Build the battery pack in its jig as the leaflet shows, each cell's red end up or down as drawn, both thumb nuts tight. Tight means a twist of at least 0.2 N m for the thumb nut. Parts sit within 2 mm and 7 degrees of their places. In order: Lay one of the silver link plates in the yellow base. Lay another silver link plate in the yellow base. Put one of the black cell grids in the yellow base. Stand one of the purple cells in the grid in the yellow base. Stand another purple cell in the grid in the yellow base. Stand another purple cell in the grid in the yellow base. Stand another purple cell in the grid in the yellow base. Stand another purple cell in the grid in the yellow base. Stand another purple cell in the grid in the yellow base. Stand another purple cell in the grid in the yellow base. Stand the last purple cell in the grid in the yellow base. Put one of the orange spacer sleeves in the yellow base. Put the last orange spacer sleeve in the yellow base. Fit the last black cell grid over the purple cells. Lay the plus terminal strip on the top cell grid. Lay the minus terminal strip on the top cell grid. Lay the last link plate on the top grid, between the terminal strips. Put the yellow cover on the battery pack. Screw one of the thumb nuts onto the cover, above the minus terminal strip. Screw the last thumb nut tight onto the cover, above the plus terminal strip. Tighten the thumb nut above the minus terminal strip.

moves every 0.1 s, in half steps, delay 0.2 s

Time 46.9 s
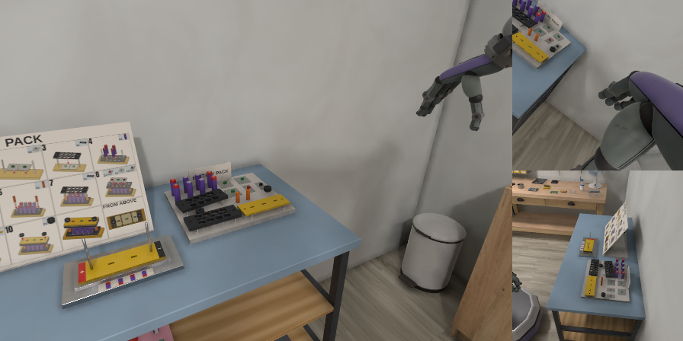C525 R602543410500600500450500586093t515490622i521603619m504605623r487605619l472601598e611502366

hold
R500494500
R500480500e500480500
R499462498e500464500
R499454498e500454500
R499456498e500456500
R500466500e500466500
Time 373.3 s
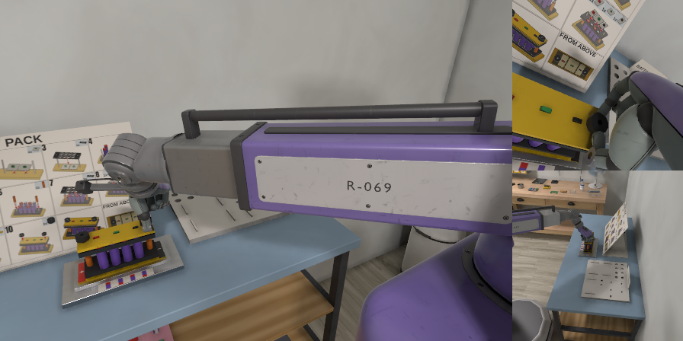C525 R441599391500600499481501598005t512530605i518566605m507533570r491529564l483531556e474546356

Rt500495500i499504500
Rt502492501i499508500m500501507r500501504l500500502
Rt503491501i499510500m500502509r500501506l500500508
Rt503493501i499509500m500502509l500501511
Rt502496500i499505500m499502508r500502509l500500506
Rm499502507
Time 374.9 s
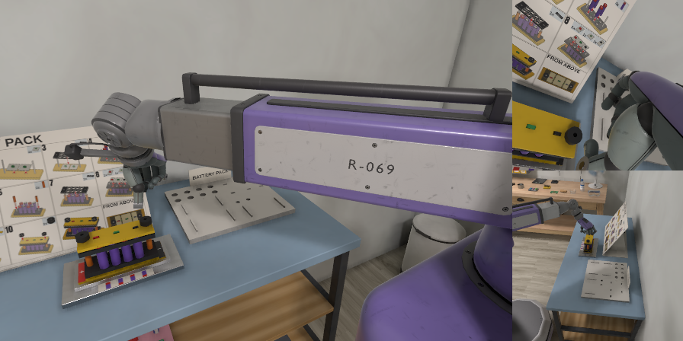C525 R441581391500600499482501598024t516519606i516578605m506536586r491532579l482532570e474531356

R503494501
hold
hold
hold
hold
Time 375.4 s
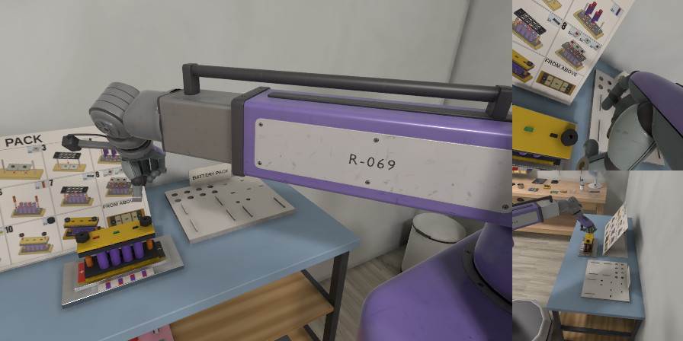C525 R441579391500600499482501598024t516519606i516578605m506536586r491532579l482532570e474529356

hold
hold
hold
hold
hold
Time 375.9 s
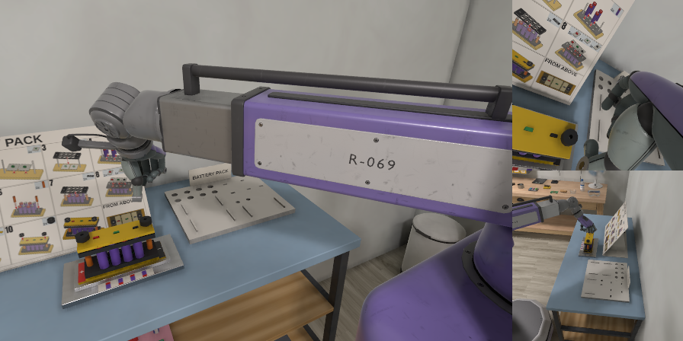C525 R441579391500600499482501598024t516519606i516578605m506536586r491532579l482532570e474529356

done
